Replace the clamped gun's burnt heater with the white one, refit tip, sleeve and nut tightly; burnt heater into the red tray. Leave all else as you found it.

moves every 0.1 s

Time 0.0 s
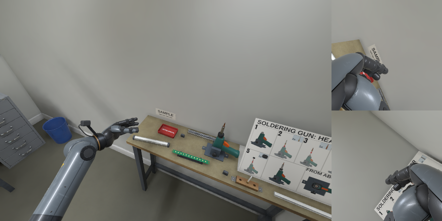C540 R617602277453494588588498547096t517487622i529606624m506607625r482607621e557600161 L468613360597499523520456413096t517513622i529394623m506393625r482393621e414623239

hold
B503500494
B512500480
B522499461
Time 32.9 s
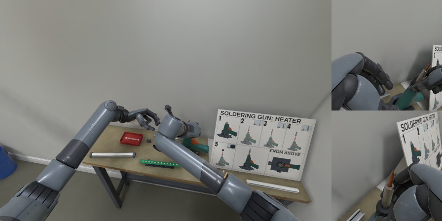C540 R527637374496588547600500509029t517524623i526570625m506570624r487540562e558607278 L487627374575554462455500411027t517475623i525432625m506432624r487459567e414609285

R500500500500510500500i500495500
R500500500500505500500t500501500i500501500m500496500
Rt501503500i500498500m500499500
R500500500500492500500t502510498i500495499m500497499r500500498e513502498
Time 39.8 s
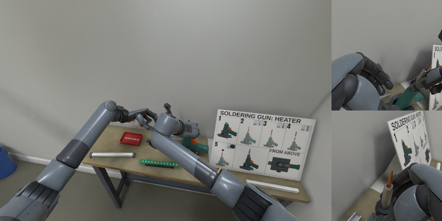C540 R526636374500588547600500500026t516526624i525569625m506567625r487540566e555605280 L487627374575554462455500411027t517475623i525432625m506432624r487459567e414609285

R502500500500481500500t502510497i499493498m500497498r500501498
R503500501500469500500t502513497i499492498m500496498r500500497
R503499501500460500500r500500497e552505483 L500499500
R503499501500456500500t501512497r500500497
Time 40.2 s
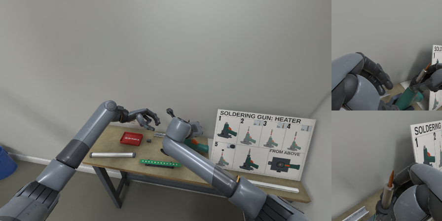C540 R527637374481588543591499541023t517527623i525567625m506566624r487540563e571608275 L487627374575554462454500411027t517475623i525432625m506432624r487459567e414609285

R503500502500455500500t501513497i499492499m500495499r500500497e552493484
R502499502500455500500t501515496i499491498m500494498r500500497
R502500503500455501500t501516496r500500497
R501500503499455501500e535472500
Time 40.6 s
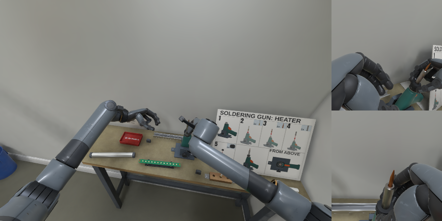C540 R527636375459589522546499589023t517528623i525567625m506566624r487540560e590603269 L487627374575554462455500411027t517475623i525432625m506432624r487459567e414609285

R501500503500456501500r500501498
R500500503500464501500 L499501500
R500500503500475501500
R500500502500487500500r500501499
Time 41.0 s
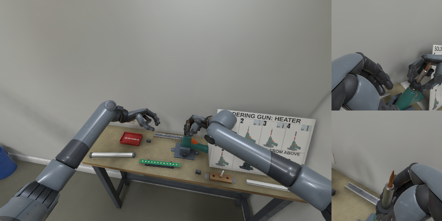C540 R527636375453588498495500600023t516528623i525567625m506567624r487541558e598590274 L487627374575554462455500411027t517475623i525432625m506432624r487459567e414609285

hold
hold
hold
R499500500500501500500t501508498i500495499m500497499
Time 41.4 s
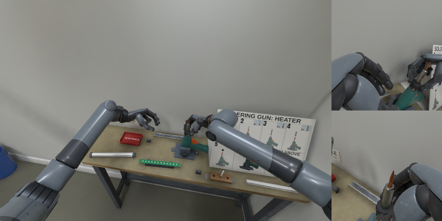C540 R527636375454589496491500600023t516528623i525567625m506566624r487542557e599589274 L487627374575554462455500411027t517475623i525432625m506432624r487459567e414609285

R500500500500503500500t500501500i500499500m500499500 L501500500
R500500499500510500500t500499500i500501500m500501500
R500500498500518500500t500499500i500502500m500502500
R499500497500529500500t500499500i500502500m500502500
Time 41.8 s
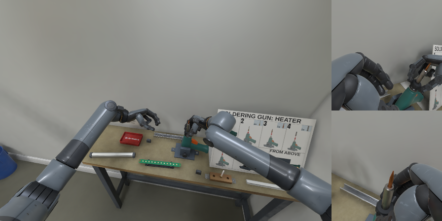C540 R527636375454589505511500599027t516525624i526569625m506568624r487542557e598593272 L487627374575554462455500411027t517475623i525432625m506432624r487459567e414609285

R498500497500538500500t500498500i500502500m500503500e481529491
R498499497501542500500i500502500m500502500
R497499497501543500500i500502500r500499502
R497500498501543500500t501499500r500499505e460517509
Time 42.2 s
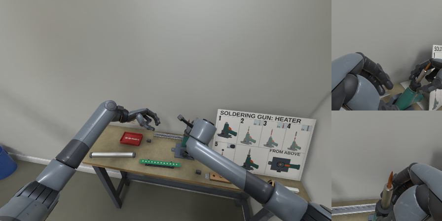C540 R527636374465588532567500574031t516524623i526571625m506571624r487542558e587605270 L487627374575554462454500411027t517475623i525432625m506432624r487459567e414609285

R497501498500543500500t501499500r500499505
R496500499500543499500r500499506
R496500499500541499500m500500501r500499505e448498519
R496499499500533499500e457493516
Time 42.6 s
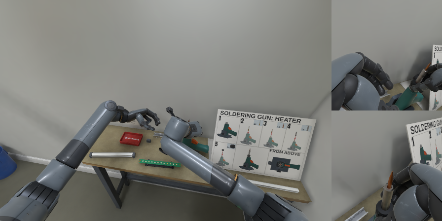C540 R527636374489588546597500523032t517523623i526572625m506571625r487540565e567608276 L487627374575554462455500411027t517475623i525432625m506432624r487459567e414609285

R498500499500525499500t500503500i500495499m500498500r500500502e466492512
R499500499500516499500t500505500i499493500m500495500
R499500499500510500500m500495500
R500500500500505500500t500499500i500501500m500495500
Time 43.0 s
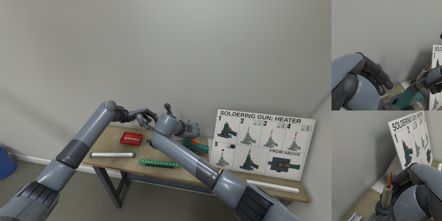C540 R526636374500588548600500500026t516525624i525568626m506567625r487540567e556605280 L487627374575554462455500411027t517475623i525432625m506432624r487459567e414609285

Rt501503499i500497499m500499499
R500500500499492500500t501510498i499493498m500497498r500500498
R501500500499481500500t501513497i499492498m500496498r500500497
R502500500500469500500r500500497 L500499500
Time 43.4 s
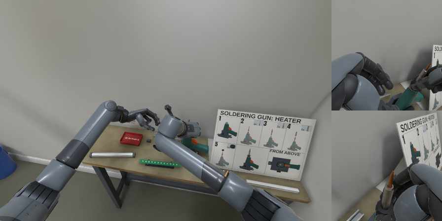C540 R527636374491588546598499519023t517527623i525567625m506567624r487540564e560606278 L487627374575554462455500411027t517475623i525432625m506432624r487459567e414609285

R503500501500460500500m500495498r500500497e553505483
R503500501500456500500t501511497i499492498r500500497
R503500502500455500500t501513497i499491498m500494498r500500497
R502500502500455501500t502515496m500493498r500500497e547486487
